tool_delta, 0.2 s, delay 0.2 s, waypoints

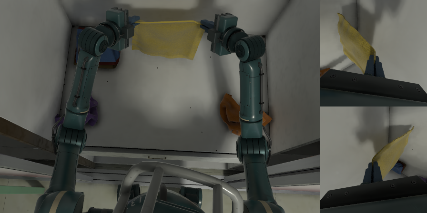R 150 861 508, -46 58 68, -3 75 -66, 3. L -68 856 518, 48 59 66, 4 -76 65, 3. Base. Camera 1916, 1 96 27, 100 -1 0

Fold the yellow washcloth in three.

R500500500500499500498 L500500500501499500497 B500500500
